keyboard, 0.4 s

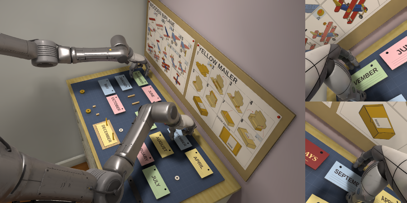R 179 825 637, 0 100 0, 90 0 44, 66, tips 12 10 134, 25 92 136, 7 93 135, -11 43 71. L -19 823 1042, -1 100 0, -89 -1 -45, 66, tips 12 -10 134, 26 -92 135, 7 -92 135, -11 -43 71. Base. Camera 868, 5 70 71, 100 -7 0

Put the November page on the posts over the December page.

L> f16 s1
